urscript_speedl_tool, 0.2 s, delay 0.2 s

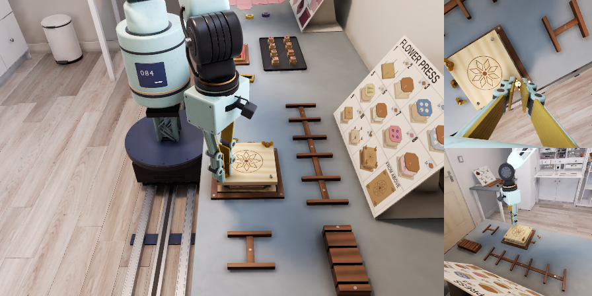R -25 600 609, 0 100 0, -62 0 -78, 14. Base. Camera 674, -3 65 76, 100 4 0

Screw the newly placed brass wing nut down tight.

speedl(in_tool([0.000, 0.000, 0.002, 0.00, 0.00, 1.53]), a=5)
rq_move(235)
set_base([0.000, 0.000, 0.00])
